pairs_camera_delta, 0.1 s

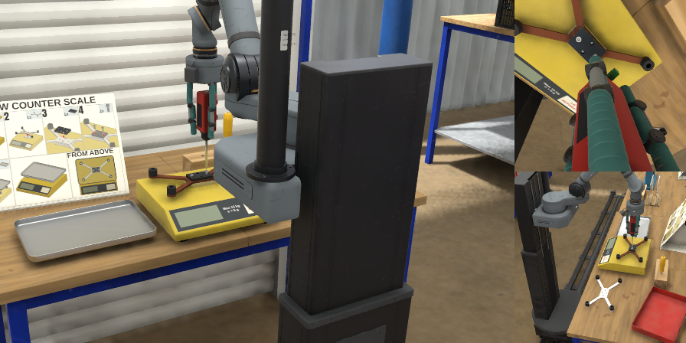R -140 -114 1732, -2 93 37, -50 -33 80, 49. Base. Camera 768, 3 -93 -37

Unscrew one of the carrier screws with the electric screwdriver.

position x=-11 y=-5 z=-9 grip=-9 | base forward=+0 left=+0 turn_left=+0.0
